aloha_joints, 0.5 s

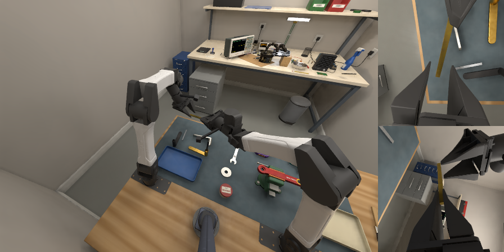R joints 50 21 109 -27 89 69, 394 168 159, 61 75 -25, -14 41 90, 7. L joints -7 19 83 74 65 63, 426 237 152, 13 -41 -90, -92 30 -27, 34. Camera -87 32 643, 62 27 -73, 40 -92 0
[-0.123, 0.324, 1.440, 1.287, 1.139, 1.108, 0.45, 0.875, 0.373, 1.909, -0.463, 1.560, 1.196, 0.10]

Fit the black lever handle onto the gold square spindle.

[-0.086, 0.074, 1.633, 1.272, 1.293, 0.902, 0.45, 0.854, 0.355, 1.880, -0.369, 1.515, 1.078, 0.00]
